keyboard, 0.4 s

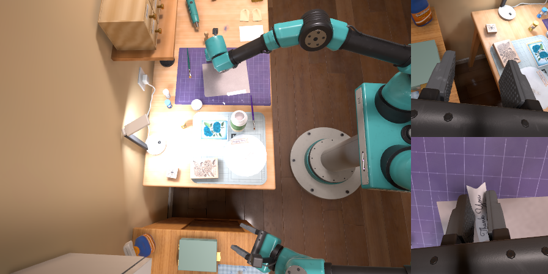R -28 1072 697, -6 94 33, 98 0 18, 18. L 53 767 -110, -80 46 38, 43 0 90, 56. Camera 1118, -7 97 25, 100 7 0

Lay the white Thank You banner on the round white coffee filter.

R> d5 r22 s19 k1 q5 j1 x1
